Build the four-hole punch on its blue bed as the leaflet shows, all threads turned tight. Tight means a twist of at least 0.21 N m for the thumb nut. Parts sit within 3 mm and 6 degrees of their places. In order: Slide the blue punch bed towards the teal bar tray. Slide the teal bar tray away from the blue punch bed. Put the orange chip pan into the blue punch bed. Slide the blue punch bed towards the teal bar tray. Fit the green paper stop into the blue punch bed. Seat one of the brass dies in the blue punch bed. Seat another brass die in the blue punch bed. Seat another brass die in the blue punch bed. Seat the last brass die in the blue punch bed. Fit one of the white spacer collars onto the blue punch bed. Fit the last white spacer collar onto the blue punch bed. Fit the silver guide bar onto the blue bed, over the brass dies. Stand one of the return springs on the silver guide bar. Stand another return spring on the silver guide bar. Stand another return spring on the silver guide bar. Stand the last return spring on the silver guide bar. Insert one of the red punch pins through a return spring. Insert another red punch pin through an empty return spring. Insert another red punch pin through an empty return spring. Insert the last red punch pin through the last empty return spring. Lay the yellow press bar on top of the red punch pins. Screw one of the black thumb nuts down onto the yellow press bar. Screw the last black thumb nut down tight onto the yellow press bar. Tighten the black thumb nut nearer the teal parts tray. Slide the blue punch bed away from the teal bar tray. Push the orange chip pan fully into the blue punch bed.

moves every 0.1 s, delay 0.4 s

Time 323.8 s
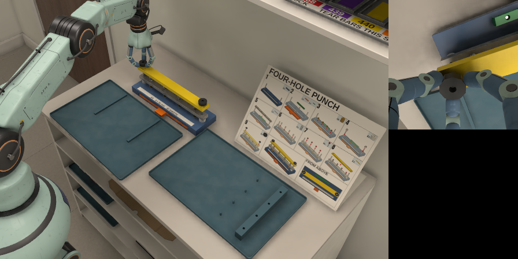C547 R456752576500600500502500400029t500477646i519512647m480511647e423670498

R500500500500446500500t500499501
R500499500500446500500i501500500
R500500500499446500500t500499500
R500500500499447500500
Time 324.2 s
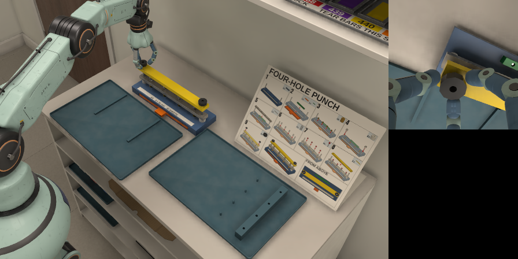C547 R456752576500600500580500440035t500475646i522513647m478513647e423670498

R500500500499446500500
R500500500500446501500
R500500500500446501500
R500500500499446500500
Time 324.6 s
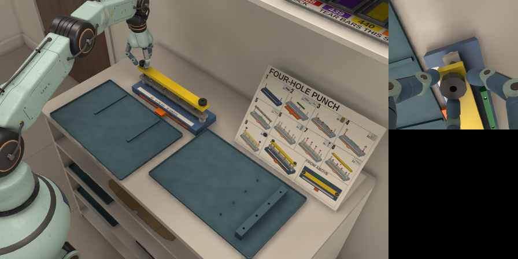C547 R456752576500600500598500518036t500474647i523513647m478513647e423670498

R500500500499446500500
R500501500500447500500
R500500500500447500500
R500500500499445500500
